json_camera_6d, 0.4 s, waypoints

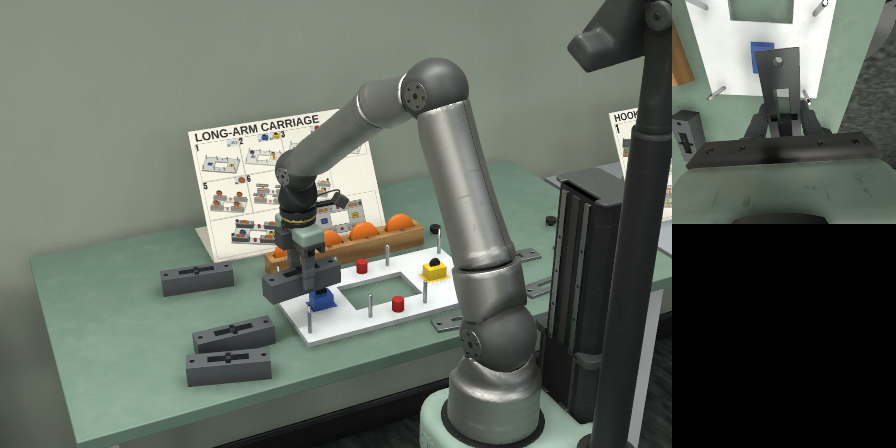R -66 102 1690, 3 89 45, 52 37 -77, 42. Base. Camera 959, -3 -89 -45
{"arm": {"position": [-0.066, 0.102, 1.690], "rotation": [0.856, -0.252, 0.452, 0.517, 0.374, -0.770], "gripper": 0.042}, "base": [0.000, 0.000, 0.000]}

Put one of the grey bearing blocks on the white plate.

{"arm": {"position": [0.005, 0.109, 1.677], "rotation": [0.914, -0.199, 0.354, 0.406, 0.397, -0.823], "gripper": 0.032}, "base": [0.000, 0.000, 0.000]}
